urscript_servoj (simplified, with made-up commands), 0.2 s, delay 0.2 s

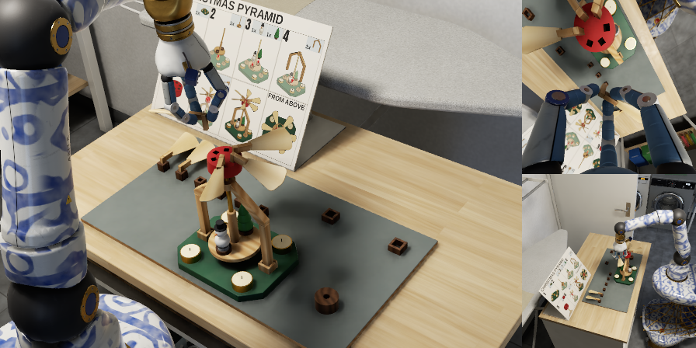R joints -13 12 -4 96 -4 72 -94, 481 44 271, 2 -9 -100, -23 97 -9, 15, tips 0 -25 147, 10 4 145, -10 4 145. Torso joints 502. Base. Camera -375 -594 959, 67 41 -61, 47 -88 -8
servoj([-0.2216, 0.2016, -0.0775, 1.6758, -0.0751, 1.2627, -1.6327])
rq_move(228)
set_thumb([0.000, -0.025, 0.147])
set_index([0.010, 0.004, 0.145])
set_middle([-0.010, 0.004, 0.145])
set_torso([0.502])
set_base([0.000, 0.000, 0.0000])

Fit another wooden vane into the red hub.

servoj([-0.1285, 0.0097, -0.0730, 1.8642, -0.0667, 1.2244, -2.2447])
rq_move(254)
set_index([0.005, 0.004, 0.143])
set_middle([-0.004, 0.002, 0.142])
